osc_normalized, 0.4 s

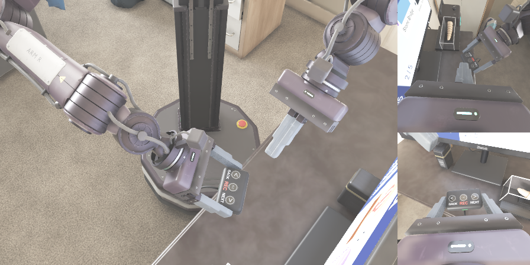R 572 4 1018, 24 74 -62, 95 -31 0, 84. L 551 75 1114, 50 -55 -68, -74 -67 0, 0. Camera 874 -75 1672, -55 4 -84, 7 100 0

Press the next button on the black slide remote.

[0.110, -0.185, -0.387, -0.002, -0.001, -0.272, -0.36, -0.293, 0.163, 0.131, -0.003, -0.004, -0.002, 0.06]
